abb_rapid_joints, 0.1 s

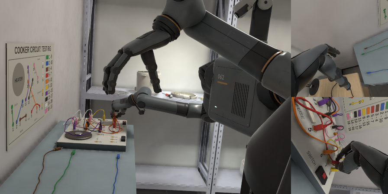R joints -32 34 36 108 24 -41 -21, 318 -732 70, 5 -64 -77, 98 -12 16, 0, tips 17 36 123, 24 57 125, 6 45 63, -14 43 56. L joints 63 71 -31 124 71 -97 60, 547 184 372, 0 0 -100, -100 0 0, 96, tips 17 13 122, 29 -106 123, 6 -107 125, -18 -107 121. Torso joints 689. Base. Camera 769 811 468, -37 -91 -17, -93 36 8
T_ROB_R: MoveAbsJ [-32.1,33.7,36.4,107.9,24.1,-40.8,-20.5], vmax, fine, tool0;
T_ROB_R: g_MoveTo 0.0;
T_ROB_R: Set_thumb [17.2,36.0,123.2];
T_ROB_R: Set_index [24.4,57.3,124.5];
T_ROB_R: Set_middle [5.6,44.8,63.4];
T_ROB_R: Set_ring [-13.6,42.8,55.9];
T_ROB_L: MoveAbsJ [63.5,70.6,-30.9,124.3,71.1,-97.1,60.2], vmax, fine, tool0;
T_ROB_L: g_MoveTo 96.0;
T_ROB_L: Set_thumb [16.9,12.7,121.9];
T_ROB_L: Set_index [29.1,-106.0,123.5];
T_ROB_L: Set_middle [5.6,-106.9,124.6];
T_ROB_L: Set_ring [-18.0,-107.0,121.0];
Set_torso [689.3];
Set_base [0.0,0.0,0.0];

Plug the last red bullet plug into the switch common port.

T_ROB_R: MoveAbsJ [-32.3,33.9,36.7,108.4,24.4,-41.3,-20.4], vmax, fine, tool0;
T_ROB_R: Set_thumb [19.4,45.8,120.0];
T_ROB_R: Set_index [23.5,47.7,121.4];
T_ROB_R: Set_middle [5.6,44.8,63.3];
T_ROB_R: Set_ring [-13.5,42.9,55.8];
Set_base [0.1,0.0,0.0];
